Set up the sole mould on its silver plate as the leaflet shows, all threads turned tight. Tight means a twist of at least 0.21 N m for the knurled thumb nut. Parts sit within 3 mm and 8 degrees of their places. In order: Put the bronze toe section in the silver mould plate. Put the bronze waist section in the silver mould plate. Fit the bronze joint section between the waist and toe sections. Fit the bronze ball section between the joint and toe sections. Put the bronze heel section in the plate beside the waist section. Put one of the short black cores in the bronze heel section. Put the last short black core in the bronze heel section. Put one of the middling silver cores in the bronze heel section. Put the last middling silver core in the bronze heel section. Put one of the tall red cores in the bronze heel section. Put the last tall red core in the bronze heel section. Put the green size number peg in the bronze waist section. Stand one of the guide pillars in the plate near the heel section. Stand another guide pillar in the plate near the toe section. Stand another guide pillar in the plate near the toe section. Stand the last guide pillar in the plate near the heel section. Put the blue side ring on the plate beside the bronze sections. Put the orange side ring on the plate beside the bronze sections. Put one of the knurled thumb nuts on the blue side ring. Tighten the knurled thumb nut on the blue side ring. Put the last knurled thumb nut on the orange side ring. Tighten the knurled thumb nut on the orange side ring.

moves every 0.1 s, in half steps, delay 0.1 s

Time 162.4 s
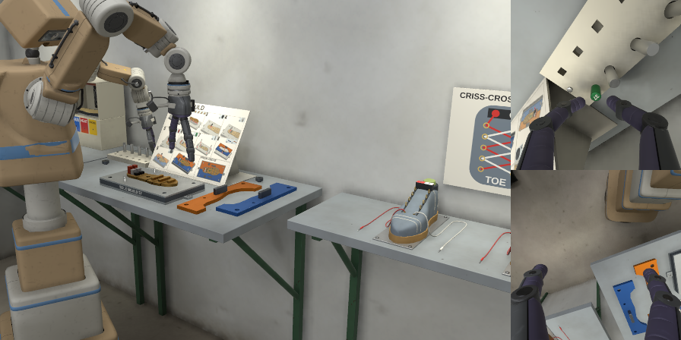C516 R451585591500600500453500588126t500426646i500574647e419495547 L392634793517598502488500599028t500523646i500478647e338545761

L500510498
L498506498
hold
hold
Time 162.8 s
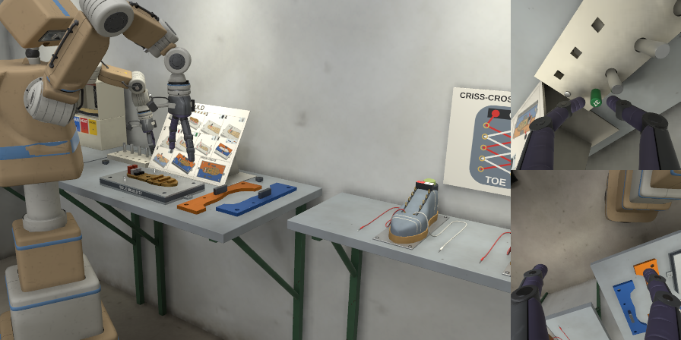C516 R451585591500600500453500588126t500426646i500574647e419495547 L392638793517599502488500599028t500523646i500478647e338547761

hold
Lt500496500i500505500
hold
Li500505500
Lt500496501i500505500
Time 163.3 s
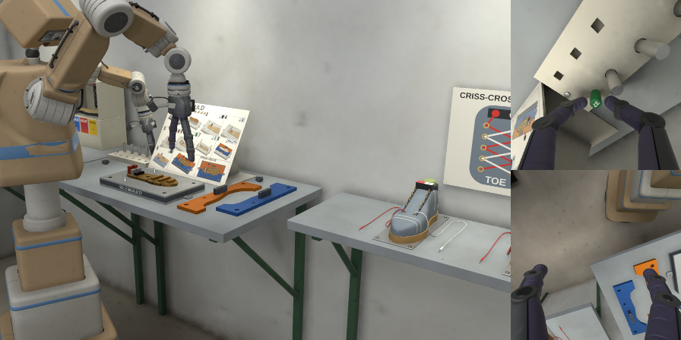C516 R451585591500600500453500588126t500426646i500574647e419495547 L392638793517598502488500599021t500519646i500482647e338547761

Lt500496501i500505500
Lt500496500i500505500
Lt500494500i500506500
Lt500497499i500503499
